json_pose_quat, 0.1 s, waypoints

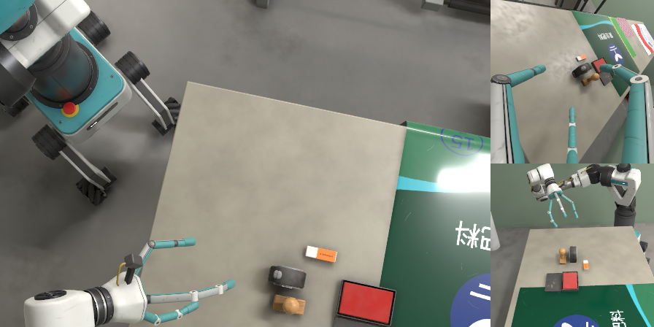R 687 -75 138, 36 68 -64, 92 -37 13, 125, tips 0 -68 199, 60 35 200, -60 35 200. Camera 729 -24 1292, -12 13 -98, 69 72 1
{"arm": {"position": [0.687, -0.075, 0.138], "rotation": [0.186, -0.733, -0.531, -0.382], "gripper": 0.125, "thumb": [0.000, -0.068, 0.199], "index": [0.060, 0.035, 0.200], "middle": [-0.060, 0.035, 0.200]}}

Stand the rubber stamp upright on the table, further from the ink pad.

{"arm": {"position": [0.737, -0.059, 0.127], "rotation": [0.174, -0.712, -0.559, -0.387], "gripper": 0.095, "thumb": [0.000, -0.050, 0.199], "index": [0.046, 0.027, 0.199], "middle": [-0.046, 0.027, 0.199]}}
